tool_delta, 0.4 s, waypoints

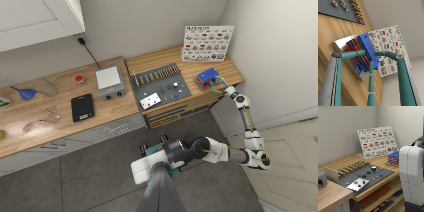R 461 863 572, -43 30 85, 66 -54 52, 36, tips 0 -29 200, 15 10 197, -21 14 198. Base. Camera 973, -1 93 36, 100 1 0

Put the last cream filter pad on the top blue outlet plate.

R562484503531465469503t500499500i500499501m496501501 B500500500
